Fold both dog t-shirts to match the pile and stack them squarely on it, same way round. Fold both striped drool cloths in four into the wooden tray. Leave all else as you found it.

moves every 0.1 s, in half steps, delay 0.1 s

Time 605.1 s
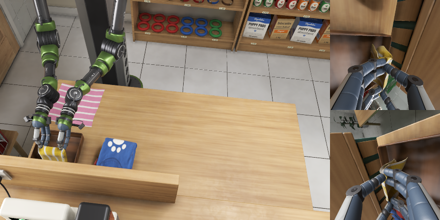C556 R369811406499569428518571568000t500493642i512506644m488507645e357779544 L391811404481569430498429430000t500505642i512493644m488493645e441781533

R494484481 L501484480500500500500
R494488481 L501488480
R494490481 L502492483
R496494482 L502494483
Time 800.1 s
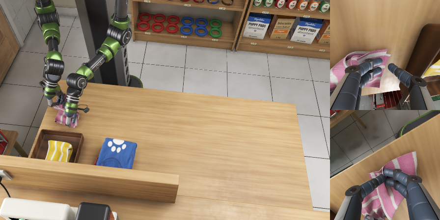C556 R366836483502600503549496587000t500494641i512506643m488506643e351775580 L388834451477596482491480402012t500515645i512486647m488486646e448773551

R503504508t500510496i500491497m500492497
R503504508t500511495i500490496m500491496
R503504508
Rt500512495m500491496 Li500496502
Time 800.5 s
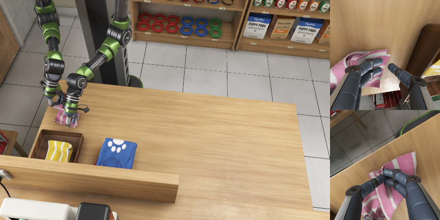C556 R367836483502600503549496587000t500494641i512505644m488505644e350775580 L388834451477596482491480402012t500515645i512486647m488486646e448773551

R503504508
hold
Rt500512494i500490496m500490496
R500506504
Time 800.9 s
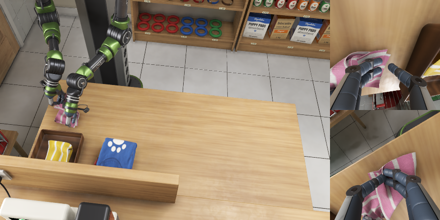C556 R367836484502600503549496587000t500494642i512505644m488505644e350775580 L388834451477596482491480402012t500515645i512486647m488486646e448773551

hold
Li500496501
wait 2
R500504504
R500502504
R500500504i500489495
R501498503
R501494503
R501490503
R501488503
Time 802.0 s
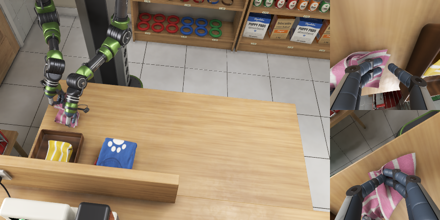C556 R367836484502600504549496587000t500494642i512505644m488505644e350775581 L388834451477596482491480402012t500515645i512486647m488486646e448773551

R501484503497500501500
R504482502496500503500
R505480503494500503500
R507480504494500503500
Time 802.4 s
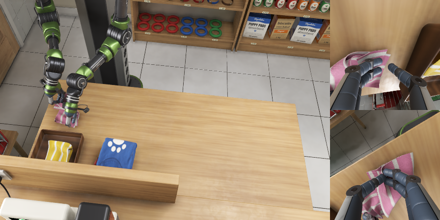C556 R367834485502600503549497587000t500494642i512505644m488505644e350775581 L388834451477596482491480402012t500515645i512486647m488486646e448773551

R508478506491500504500
R508478506491500504500
R508478506491500504500
R508480506493500505500
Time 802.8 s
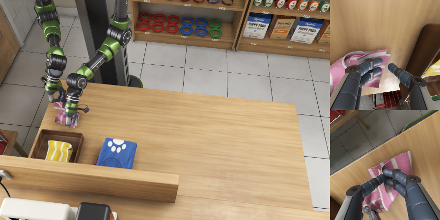C556 R368831485499600499549501587000t500494642i512505644m488505644e350775583 L388834451477596482491480402012t500515645i512486647m488486646e448773551

R508482506493500505500
R506486505
R504490505496500503500
hold
